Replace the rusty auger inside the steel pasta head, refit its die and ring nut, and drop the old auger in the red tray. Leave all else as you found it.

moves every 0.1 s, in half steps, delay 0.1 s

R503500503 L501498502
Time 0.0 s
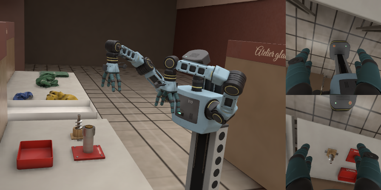C512 R460575629500600500557500418112t519434631i519566631m481566631r481434631e504549685 L536586589500600500443500582112t519566631i519434631m481434631r481566631e607546567

R503494503e499498496 L501494502
R503482503e499486496 L501482502e497482500
R503462503e500470494 L503464503e497466500
R503446503e501460489 L503446503e497452503
R503436503e501458483 L503436503e497446503
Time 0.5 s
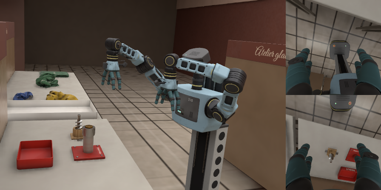C512 R460571629500600500557500418112t519434631i519566631m481566631r481434631e504547684 L536583589500600500443500582112t519566631i519434631m481434631r481566631e607544567

R501440502e501456486 L501438502e496446501
R501444502e501452492 L501442502e496448501
R501448502e497450497 L501448502e497448500
R503454503e497446505 L501454502e499448498
R503466503e496450511 L501466502e499456496
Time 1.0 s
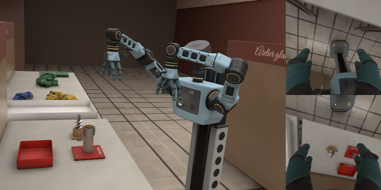C512 R460558629500600500557500418112t519434631i519566631m481566631r481434631e504534683 L536569589500600500443500582112t519566631i519434631m481434631r481566631e607530567

Re497470508
hold
hold
hold
hold
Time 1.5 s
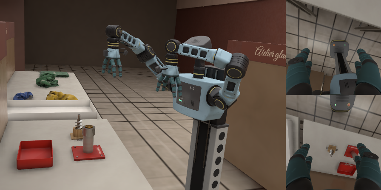C512 R459556629500600500557500418112t519434631i519566631m481566631r481434631e504530685 L535567589500600500443500582112t519566631i519434631m481434631r481566631e607527567

hold
L503498503 B502501499
B507504497
B515509493
B523514489
B532518486
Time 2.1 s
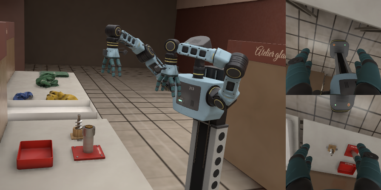C512 R457555628500600500556500417112t519434631i519566631m481566631r481434631e501530680 L532567586500600500444500583112t519566631i519434631m481434631r481566631e602527560

B539522483
B545526480
B549529478
B552530476
B555531475
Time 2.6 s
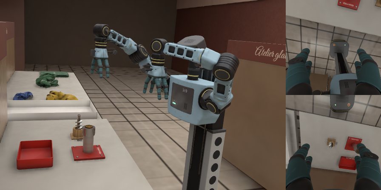C512 R442556612500600500549500413112t519434631i519566631m481566631r481434631e489530662 L514567566500600500450500587112t519566631i519434631m481434631r481566631e581527535

B556532475
B556531475
B554530475
B551529477
B546527479
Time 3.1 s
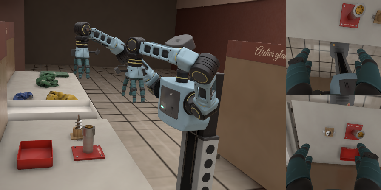C512 R421556596500600500541500409112t519434631i519566631m481566631r481434631e473530642 L488567543500600500459500591112t519566631i519434631m481434631r481566631e552527506

B540523482
B534520485
B527516488
B519511491
B510506495
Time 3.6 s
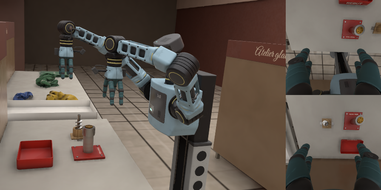C512 R408556587500600500536500407112t519434631i519566631m481566631r481434631e464530632 L472567531500600500464500593112t519566631i519434631m481434631r481566631e537527492

hold
hold
hold
hold
hold
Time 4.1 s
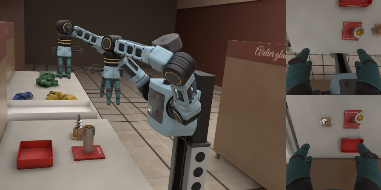C512 R406555587500600500535500406112t519434631i519566631m481566631r481434631e462530630 L470567530500600500465500594112t519566631i519434631m481434631r481566631e534527490

hold
hold
hold
hold
hold
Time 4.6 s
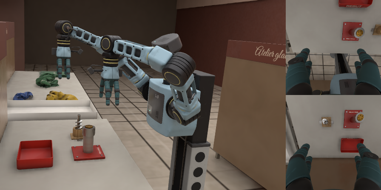C512 R406555587500600500535500406112t519434631i519566631m481566631r481434631e462530630 L470567529500600500465500594112t519566631i519434631m481434631r481566631e534527490

hold
R518516490500506500500t500511500i500490500m500490500r500510500 L507514486500510500500t500489500i500511500m500511500r500489500
R536534477500514500500t500512500i500488500m500488500r500512500e503488534 L512530468500522500500t500488500i500512500m500512500r500488500
R555554463500522500500t500511500i500489500m500489500r500511500e507482544 L521548448500536500500t500489500i500511500m500511500r500489500
R570568453500528500500t500511499i500490499m500490499r500510499e501490541 L525562434500546500500t500489500i500511500m500511500r500489500
